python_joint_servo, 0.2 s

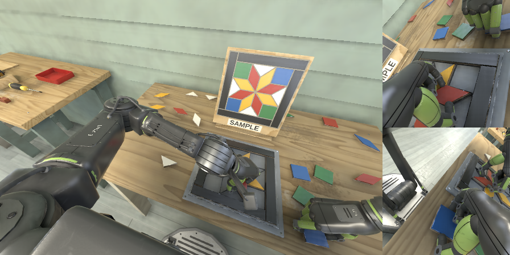R joints 100 87 -116 128 117 -63 -65, 254 -260 1, -11 -1 -99, -11 99 0, 31, tips 16 15 108, 16 79 108, 7 43 74, -10 40 66, -21 39 59. L joints 76 23 -90 129 46 -71 66, 316 -66 13, -8 -8 -99, -69 72 0, 19, tips 17 -23 107, 17 -69 108, 6 -45 62, -10 -43 56, -22 -42 51. Torso joints 347. Base. Camera 96 24 475, 64 23 -73, 33 -94 0
right.servo_j([1.740, 1.516, -2.016, 2.235, 2.048, -1.104, -1.128])
right.gripper.move(0.031)
right.move_thumb(0.016, 0.015, 0.108)
right.move_index(0.016, 0.079, 0.108)
right.move_middle(0.007, 0.043, 0.074)
right.move_ring(-0.010, 0.040, 0.066)
right.move_little(-0.021, 0.039, 0.059)
left.servo_j([1.325, 0.394, -1.576, 2.253, 0.800, -1.241, 1.158])
left.gripper.move(0.019)
left.move_thumb(0.017, -0.023, 0.107)
left.move_index(0.017, -0.069, 0.108)
left.move_middle(0.006, -0.045, 0.062)
left.move_ring(-0.010, -0.043, 0.056)
left.move_little(-0.022, -0.042, 0.051)
torso.move(0.347)
base.move(0.000, 0.000, 0.000)

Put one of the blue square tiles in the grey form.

right.servo_j([1.739, 1.519, -2.013, 2.234, 2.055, -1.106, -1.134])
right.move_thumb(0.016, 0.016, 0.110)
right.move_index(0.016, 0.076, 0.109)
right.move_middle(0.007, 0.043, 0.073)
left.servo_j([1.325, 0.394, -1.575, 2.253, 0.802, -1.242, 1.158])
left.gripper.move(0.024)
left.move_thumb(0.017, -0.019, 0.107)
left.move_index(0.017, -0.072, 0.108)
left.move_middle(0.006, -0.045, 0.063)
left.move_little(-0.021, -0.041, 0.051)
